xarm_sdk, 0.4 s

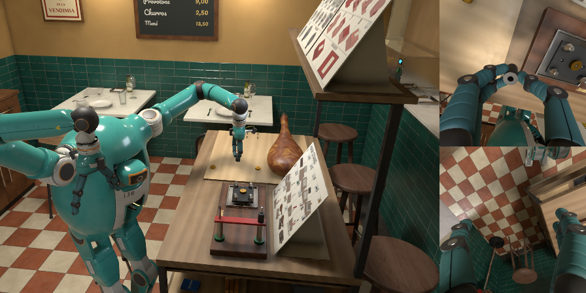R 301 -320 1194, 0 0 -100, 0 100 0, 126, tips 0 -75 146, 12 74 147, -12 74 147. L 390 421 1035, 1 0 -100, 62 -79 1, 11, tips 0 14 145, 12 -14 146, -12 -14 146. Base. Camera 1038 -911 1767, -44 79 -42, 87 49 1
right.set_servo_cartesian([300.9, -320.5, 1193.7, -179.7, 0.0, -179.9])
right.set_gripper_position(850)
right.move_thumb(0.0, -74.9, 145.6)
right.move_index(11.5, 73.7, 146.7)
right.move_middle(-11.5, 73.7, 146.7)
left.set_servo_cartesian([390.0, 420.8, 1035.3, 179.5, -0.2, 38.1])
left.set_gripper_position(76)
left.move_thumb(0.0, 14.1, 144.6)
left.move_index(11.5, -14.4, 146.3)
left.move_middle(-11.5, -14.0, 146.1)
base.move(0.0, 0.0, 0.0)

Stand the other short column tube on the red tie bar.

right.set_servo_cartesian([300.7, -320.8, 1193.9, -179.8, 0.0, -179.9])
right.move_index(11.5, 73.6, 146.8)
right.move_middle(-11.5, 73.6, 146.8)
left.set_servo_cartesian([421.5, 305.2, 1058.9, 179.5, 0.3, 38.1])
left.set_gripper_position(2)
left.move_thumb(0.0, 5.1, 140.8)
left.move_index(11.5, -7.0, 143.1)
left.move_middle(-11.5, -8.1, 143.6)
base.move(0.0, -0.2, 0.0)
